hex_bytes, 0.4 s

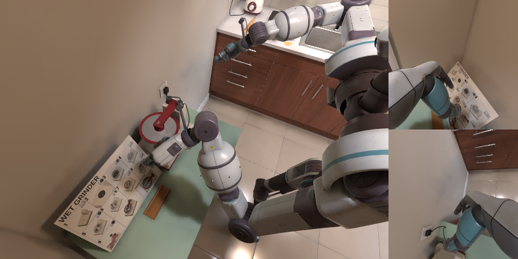R 161 675 984, -83 48 -28, 17 70 70, 54, tips 21 7 153, 21 109 155, 8 54 93. L -134 669 366, -56 77 32, 50 0 87, 32, tips 21 -22 153, 21 -94 155, 9 -54 92. Base. Camera 1030, 4 81 59, 100 -4 0

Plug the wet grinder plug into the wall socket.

7FC7DE7937DA7EF7DF8CD800800800800800800800800800800800800800800800BA0800800800800800800800800800800800800
